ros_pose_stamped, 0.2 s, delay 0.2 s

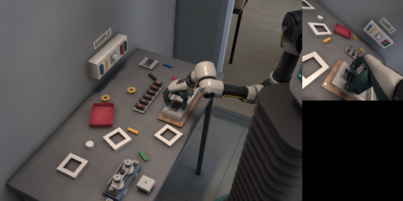R 378 -317 68, 0 0 -100, 79 -61 0, 50, tips 15 15 124, 24 81 125, 6 80 125, -10 40 65, -21 39 59. Base. Camera 665 672 1042, -13 -72 -68, -98 18 0
pose: {position: {x: 0.3784, y: -0.3167, z: 0.0683}, orientation: {x: 0.897, y: 0.443, z: 0.002, w: 0.001}}
gripper: {position: 0.0501}
thumb: {thumb_x: 0.0154, thumb_y: 0.0153, thumb_z: 0.1243}
index: {index_x: 0.0238, index_y: 0.0805, index_z: 0.1250}
middle: {middle_x: 0.0059, middle_y: 0.0801, middle_z: 0.1248}
ring: {ring_x: -0.0100, ring_y: 0.0400, ring_z: 0.0652}
little: {little_x: -0.0212, little_y: 0.0391, little_z: 0.0588}
base: {forward: 0.0000, left: 0.0000, turn_left: 0.000}

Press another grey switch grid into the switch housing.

pose: {position: {x: 0.3784, y: -0.3167, z: 0.0684}, orientation: {x: 0.897, y: 0.443, z: 0.002, w: 0.001}}
gripper: {position: 0.0529}
thumb: {thumb_x: 0.0153, thumb_y: 0.0129, thumb_z: 0.1243}
index: {index_x: 0.0238, index_y: 0.0811, index_z: 0.1250}
middle: {middle_x: 0.0059, middle_y: 0.0806, middle_z: 0.1248}
ring: {ring_x: -0.0100, ring_y: 0.0401, ring_z: 0.0662}
little: {little_x: -0.0210, little_y: 0.0391, little_z: 0.0590}
base: {forward: 0.0001, left: 0.0000, turn_left: 0.000}
